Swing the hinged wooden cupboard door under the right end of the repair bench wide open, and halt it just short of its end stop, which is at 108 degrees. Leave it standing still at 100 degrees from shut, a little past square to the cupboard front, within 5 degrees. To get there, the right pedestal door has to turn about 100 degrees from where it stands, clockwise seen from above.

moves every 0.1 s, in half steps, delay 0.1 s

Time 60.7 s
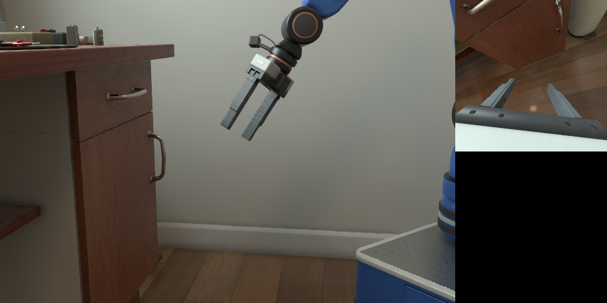C512 R505555554445583490548541577090

R448534592521492528500
R444536594524492527500
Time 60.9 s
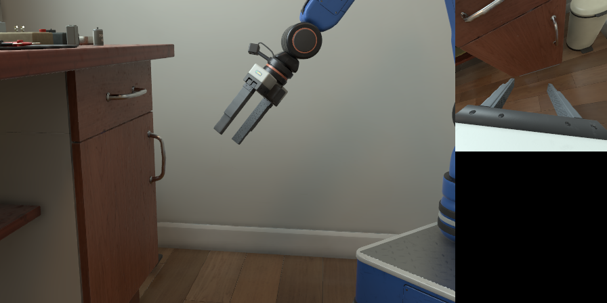C512 R499559563437577494541540582090

R442536590527494527500
R439534584527494527500
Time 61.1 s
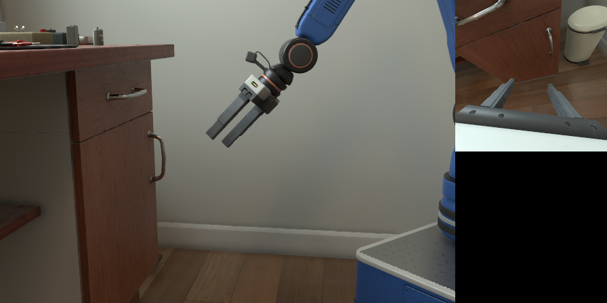C512 R493563573430571498535537586090

R438532576528494526500
R438530570529494524500
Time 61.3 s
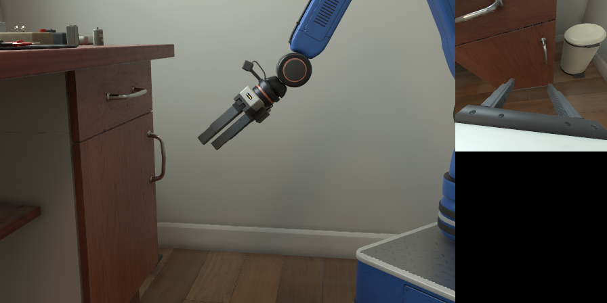C512 R487567582423564503529531590090

R434528562529496524500
R432528555529496524500
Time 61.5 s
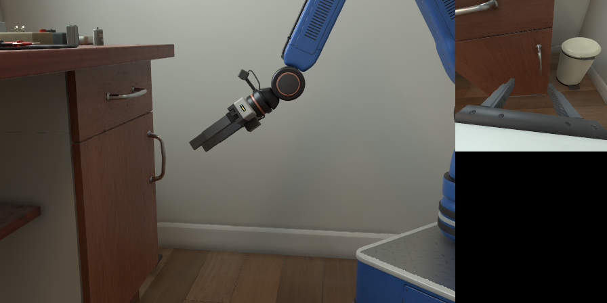C512 R480571589418557507525524594090

R435526545529496521500
R438520535526496519500
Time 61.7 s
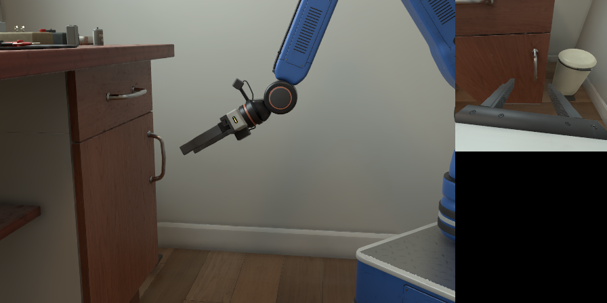C512 R473574595414549511521515596090

R447514524522496518500
R456510516519496515500
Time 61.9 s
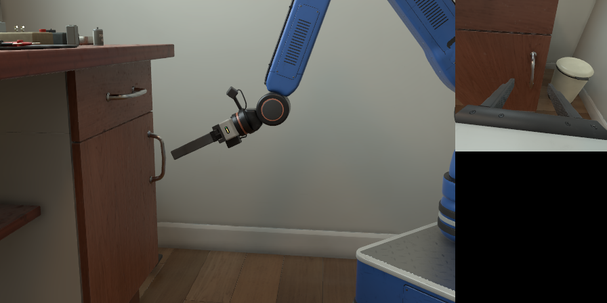C512 R466576598411543514519508598090

R468506510514498511500
R478502505509498508500
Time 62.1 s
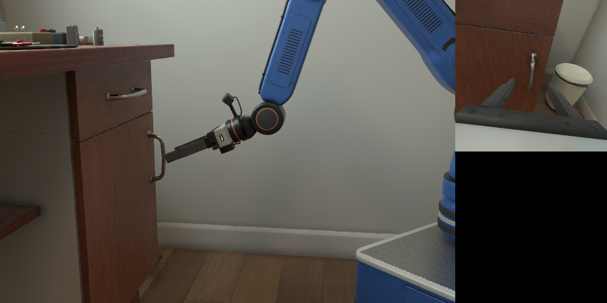C512 R462578600409538515517502598090

R487500503
R494496501502500504500
